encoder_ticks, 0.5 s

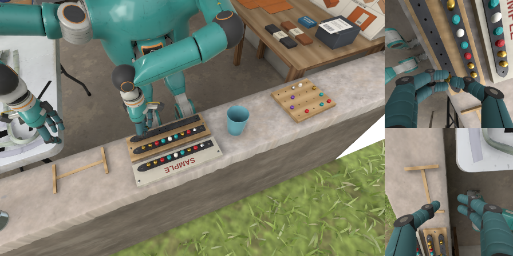R joints 90 118 -62 126 107 -78 -146, 381 -398 122, -1 1 -100, -100 0 1, 33, tips 0 -25 145, 12 24 146, -12 24 147. L joints 128 21 -86 87 -83 81 68, 427 -128 62, 0 1 -100, 91 -42 -1, 2, tips 0 11 130, 12 -8 131, -12 -8 131. Torso joints 330. Base. Camera 901 -101 679, -55 16 -82, 36 93 -5
3075,3386,1347,3482,3264,1162,386,33,0,-25,145,12,24,146,-12,24,147,3502,2284,1070,3038,1105,2965,2820,2,0,11,130,12,-8,131,-12,-8,131,330,0,0,2048

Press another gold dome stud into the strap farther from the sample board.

3075,3386,1347,3482,3264,1163,385,33,0,-26,145,12,24,146,-12,24,147,3485,2261,1058,3016,1087,2947,2819,1,0,8,129,12,-6,130,-12,-6,129,330,0,0,2048
